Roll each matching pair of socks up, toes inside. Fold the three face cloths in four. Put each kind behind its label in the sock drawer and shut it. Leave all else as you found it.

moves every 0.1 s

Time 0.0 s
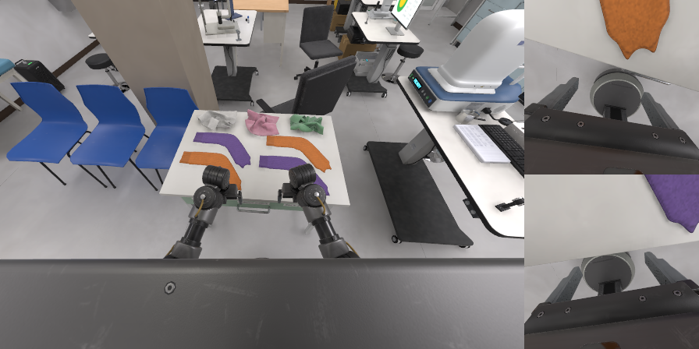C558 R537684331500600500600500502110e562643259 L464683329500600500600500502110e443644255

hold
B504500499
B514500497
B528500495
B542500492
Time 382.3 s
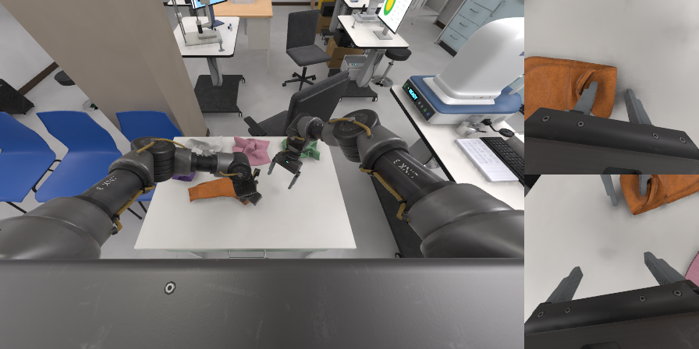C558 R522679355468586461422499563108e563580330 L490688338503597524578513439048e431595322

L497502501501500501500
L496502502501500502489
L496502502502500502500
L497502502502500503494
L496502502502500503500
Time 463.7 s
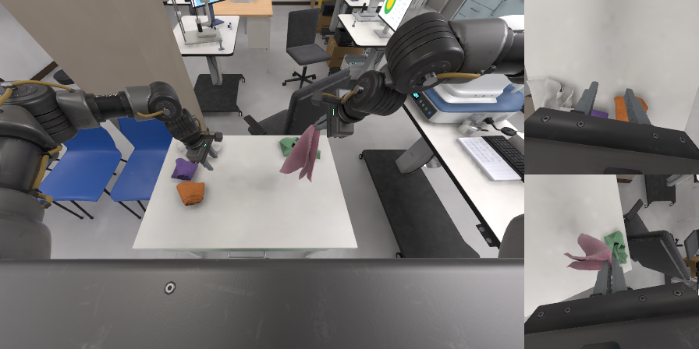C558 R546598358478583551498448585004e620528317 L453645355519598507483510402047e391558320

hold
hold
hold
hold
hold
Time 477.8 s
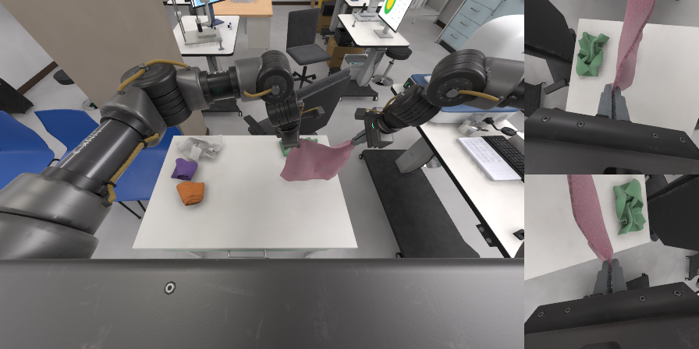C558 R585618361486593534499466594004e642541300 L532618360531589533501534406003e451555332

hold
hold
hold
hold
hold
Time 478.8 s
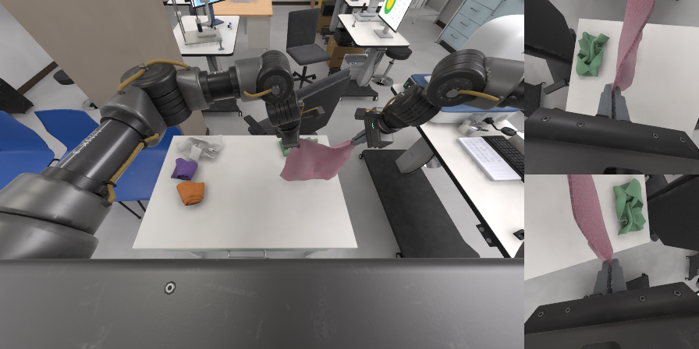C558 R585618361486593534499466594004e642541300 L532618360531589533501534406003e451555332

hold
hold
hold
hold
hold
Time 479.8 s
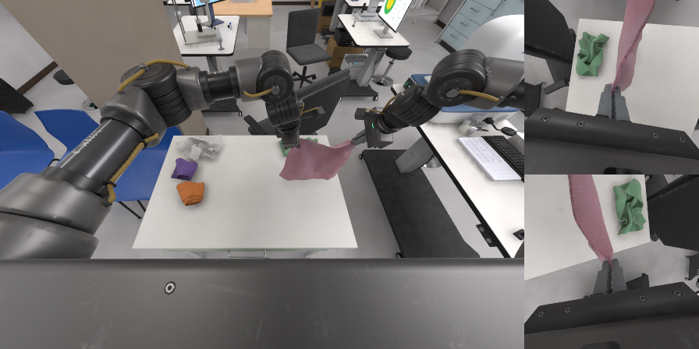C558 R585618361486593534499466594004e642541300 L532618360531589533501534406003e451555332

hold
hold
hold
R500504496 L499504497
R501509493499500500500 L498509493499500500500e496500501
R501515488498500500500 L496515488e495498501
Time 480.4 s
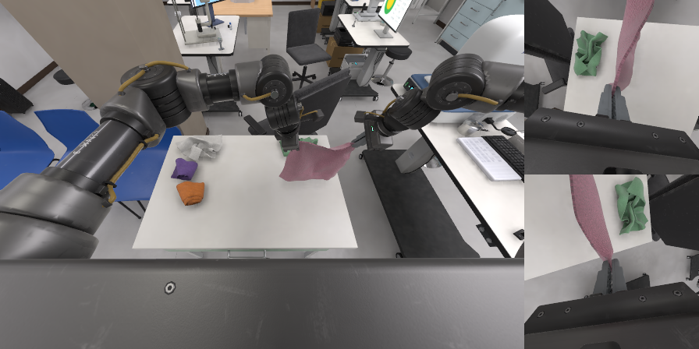C558 R585620359486593533499466594004e642542300 L532620358531590532501533406003e451555332

R501518484497500500500 L496518485498500500500
R501520481497500500500 L496520482497500500500
R502519480497500500500 L496520480497500500500
R501518479496500500500 L497518479497500500500
R501517479496500500500 L498517478496500500500
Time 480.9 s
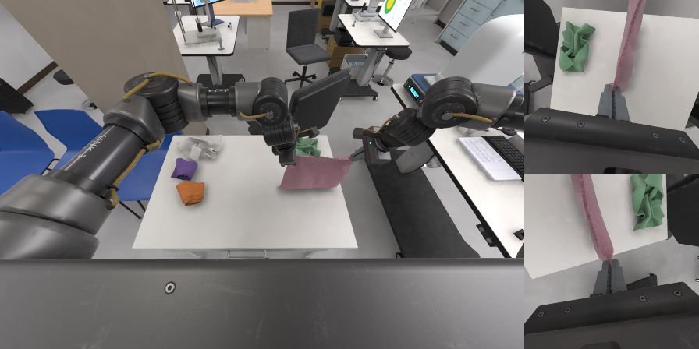C558 R586629351486595529499471596004e644547298 L531629350531591529502530405003e449560332

R500517478496500500500 L499516478495500501500e503505499
R501516477495500500500 L499516477495501501500e502499500
R501515476495500500500 L500515476496501500500e502499500
R501515475495500500500e504505496 L500515475496500500500
R500514475496500500500e504504495 L500514476495500500500
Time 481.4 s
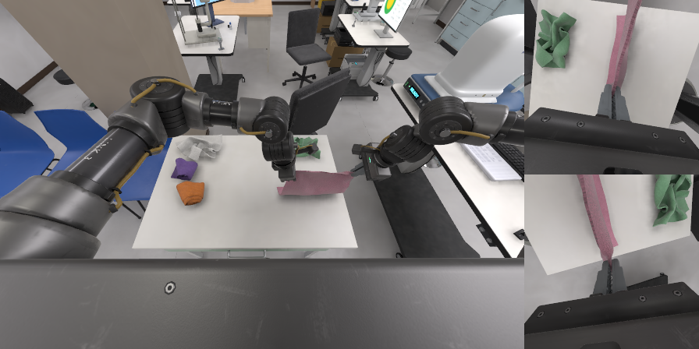C558 R586637338486597521499478598004e646550295 L530638337530593522502522403003e450562332

R500513476495500500500e504504496 L500514476495500500500
R500513475495500500500e504507495 L499514475495500500500
R500513475495500500500e504507495 L500513474496500500500
R500513474495500500500e504506495 L500512474495500500500
R500512474495500500500e503504496 L500511475495500500500
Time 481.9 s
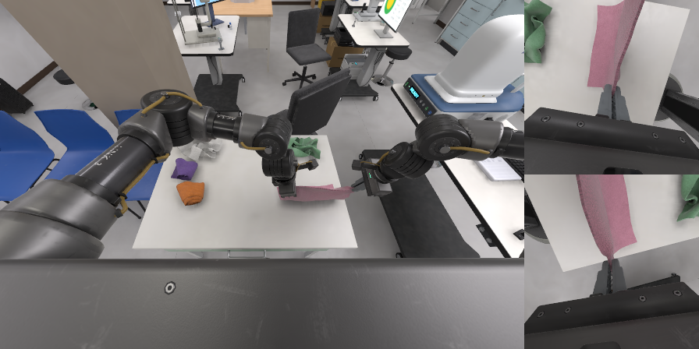C558 R587643327486598515499485599004e648553293 L531644326531594515502516401003e452568330

R499511474495500500500 L500512474495501500500
R499510474496500500500 L500511474495501500500
R499509474496500500500 L500509474496500500500
R500510473495500500500 L499509473496500500500
R500509473495500500500 L500509473496500500500
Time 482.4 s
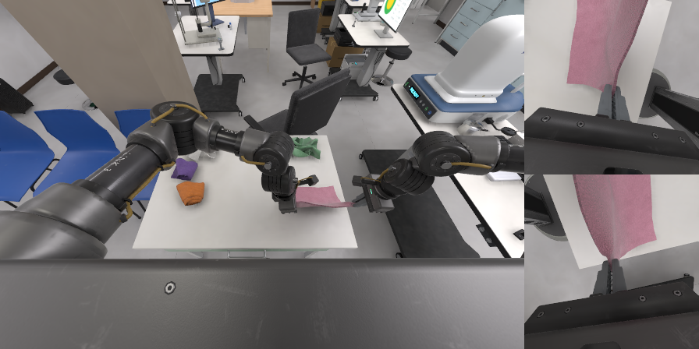C558 R587649313486599507499493600004e649556290 L531649312531595508501508400003e453574329

R500509473495500500500 L500509473495500500500
R500508473496500500500 L500508473495500500500
R500507474496500500500 L500507474496500500500
R500505478496500500500 L500506478497500500500
R500504484 L500504484498500500500
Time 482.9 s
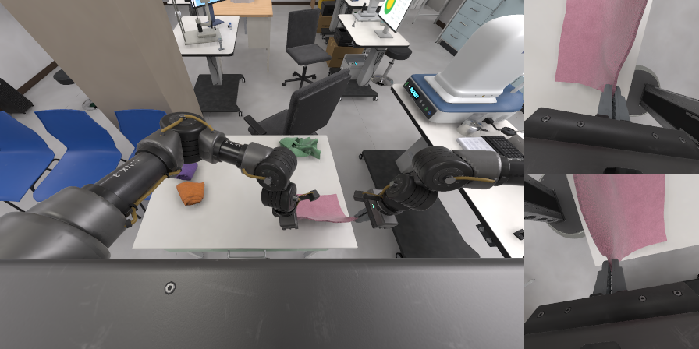C558 R587653301486599501499499600004e651559288 L531653301531595502502502400003e456580327

R500502491 L499502491498500500500
hold
hold
R499500500 L500500500
hold
hold
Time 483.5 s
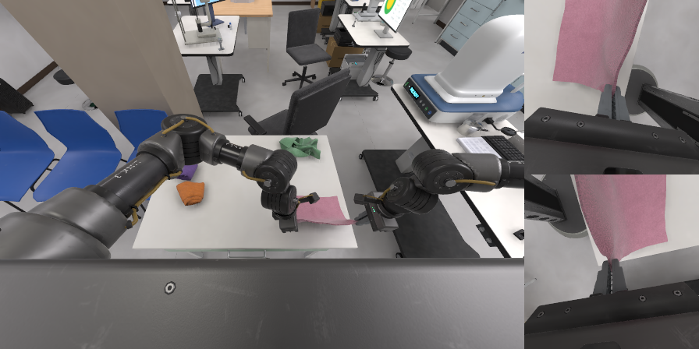C558 R587653299486599500499500600004e651560287 L531654298531595501502500400003e457581326

hold
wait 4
R500501504499500500500 L499501503499500500500
R499502508498500499500 L498502508498500500500
R498504514497500499500e490498516 L497504514497500501500
R497506518496500499500e488496520 L496506518496500501500
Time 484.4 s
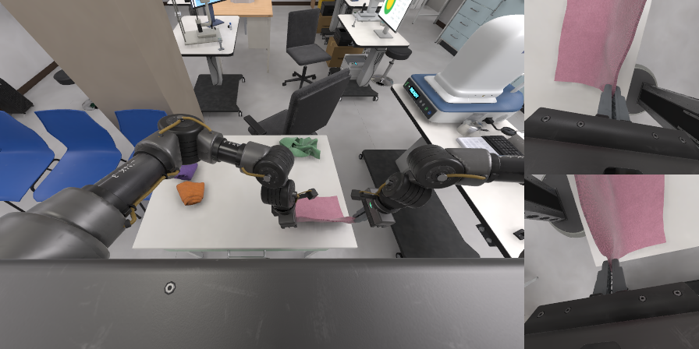C558 R586654303487599497499503600004e649560290 L530654302530595498502497400003e454581327

R498507521495499498500e487499521 L496507519495500501500
R498507520495499498500e486502520 L497507519495500501500
R498508519495500498500e485503520 L497507519496500502500
R499508519496500499500 L498507519496500502500
R499508519496500499500 L499508519495500501500
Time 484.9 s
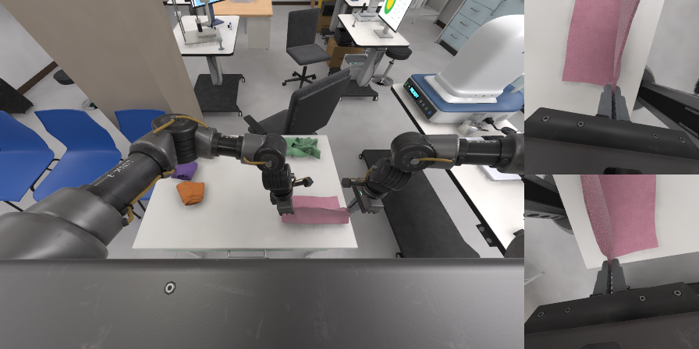C558 R586658313490599489498511599004e642560300 L529658312528596490502490401003e451581327

R499509519495500498500 L499509519494500501500
R499510519494500498500 L499509518494500501500
R499510519494499498500 L499509519495500501500
R500510517495499498500 L500511518495500501500
R500511517495500498500 L501512517495500502500
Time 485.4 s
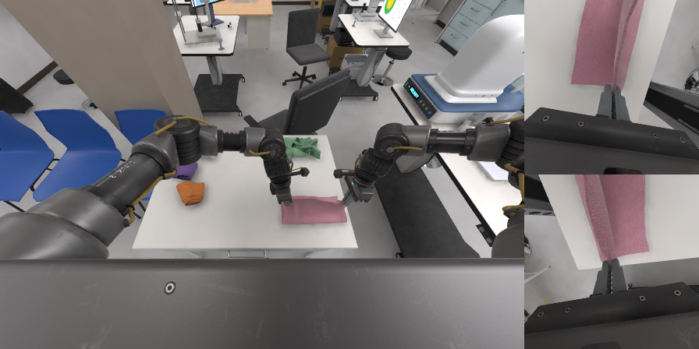C558 R585663322493598480498520598004e634562308 L529663321526595481502480402003e452582327

R500512516495500499500 L501512516495500501500
R500513516495500499500 L500513516495500501500
R500514515495500499500 L499514516495500500500
R499515515495500499500 L499515515495500500500
R500516514495500499500 L500516514495500500500
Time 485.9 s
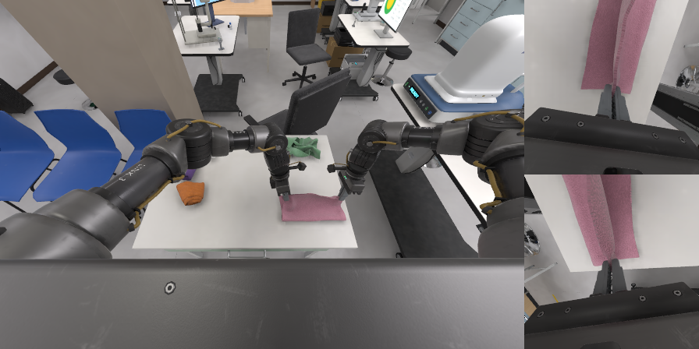C558 R585670329494596472498528596004e625567315 L529669328525593474502472404003e458583325

R500517513495499499500 L500517513495500500500
R501518511496500499500 L500518511496500500500
R500518510496500499500 L499518510497500500500
R500519510497500500500 L498519509497500500500
R500519508497500500500 L498519508497500500500
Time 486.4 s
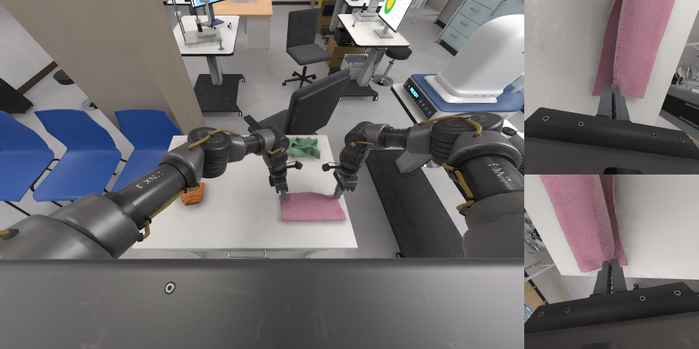C558 R585679335495593465498535594004e614573320 L528679334525591466501465406003e470586320

R501517506498500500500 L499517507497499500500e533507482
R501512504 L500512505e526506485
R501506502499500500500 L500506503e514503492
Le505501498
hold
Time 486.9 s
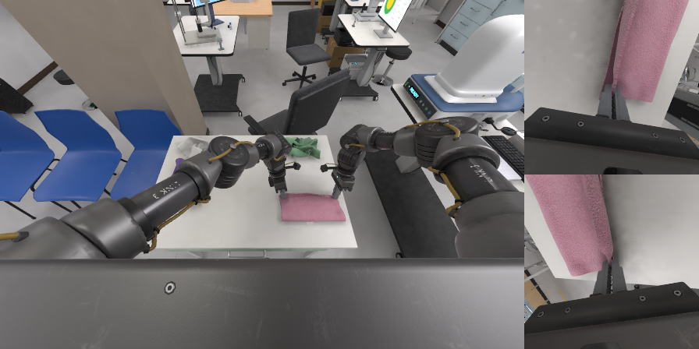C558 R585684337495593463498537593004e608577322 L528684336525590465502463407003e480588315

hold
hold
hold
R500500498500500500510 L500499497500501500511e496498503
R500499496500500500513 L500498495500501500514e491497506
R500496496 L499496496e489496508
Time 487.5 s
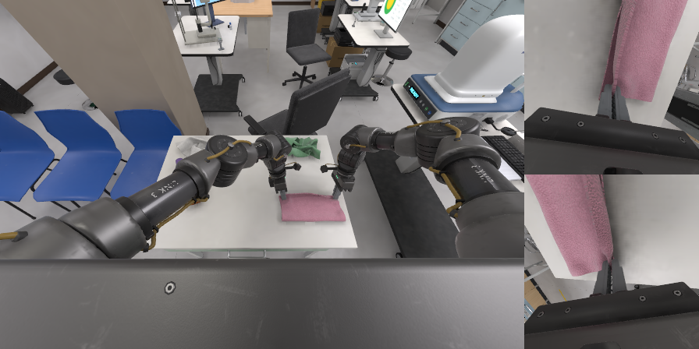C558 R585684336495593463498537593006e609577322 L528684335525590465501463407006e478588316

R500494498500500500512 L498494498500500500512e490497508
R500493500 L497493500e490497507
R500492501 L497492500e488496507
R500490501 L496490500499500500500e488493508
R500489502 L496488501
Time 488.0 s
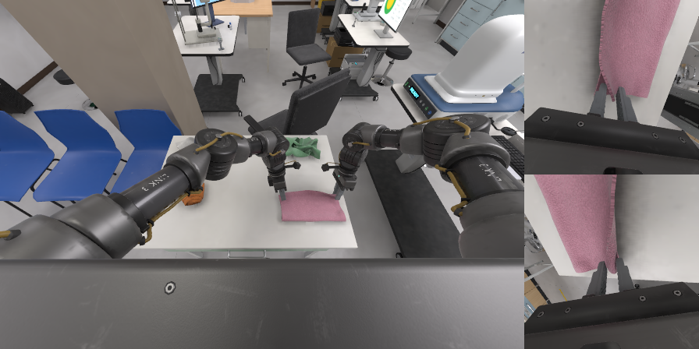C558 R586680336495593463498537593018e611575321 L527680335525590465502463407018e472586319

R500488502 L495486501
R500486503500500500503 L494485501500500500503
R500485505e500487504 L493484502
R501485506 L493484503
R501487506 L494486503
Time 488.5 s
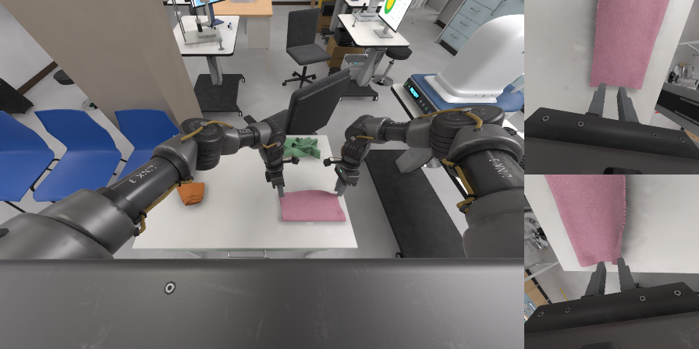C558 R586673338495593463498537593021e612569322 L524673336525590464502463407021e465581324

R501489504 L495488503
hold
L499497500
R500500500
hold
hold
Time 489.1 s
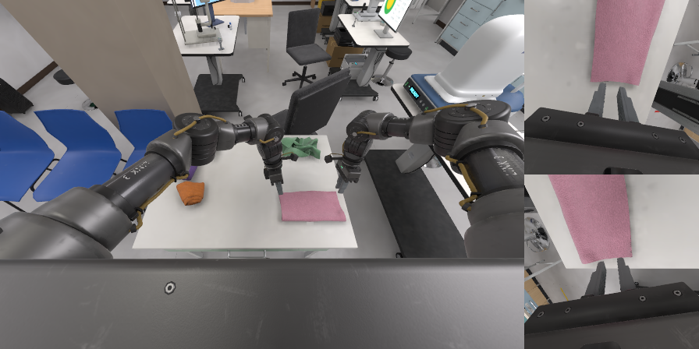C558 R586671339495593463498537593021e612568323 L523669336525590464502463407021e463579325

R496498499501503499500 L494498499501499499500
R491496498503507499504 L487496498502498499500
R485493496505512499500 L477492497504497498500
R480491495506515499506 L472489495506497497503
R478491494507517499500 L470489495506497496500
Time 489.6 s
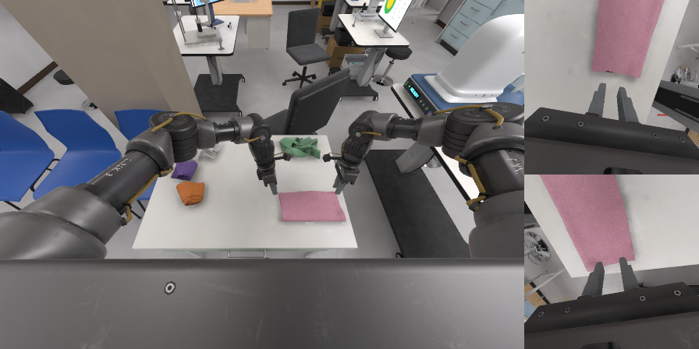C558 R581669338492595469512532594028e617567320 L515667335528591470504468405021e446580328

R478492494507517499500 L472490495506497497504
R478494495507518499500 L474491495506497497500
R477496495507518499505 L475492495506497497500
R477498495507518499500 L475493496505497496500
R475499494507517498500 L477495497505497497500
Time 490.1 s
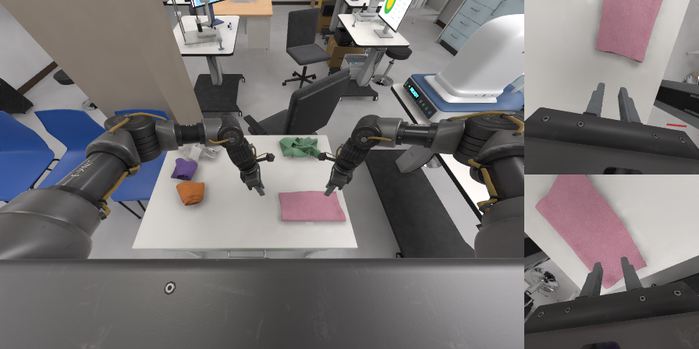C558 R570666335487598484541520589033e623568316 L502662333535592482508478403025e423581327

R474500494506517497500 L478496497505497497503
R474501494505517496504 L480496496504497497500
R474501494504518496500e483505510 L481496497504498497500
R473502494504518496500 L481497497504498498500
R472502493504518496500 L482498497504498498500
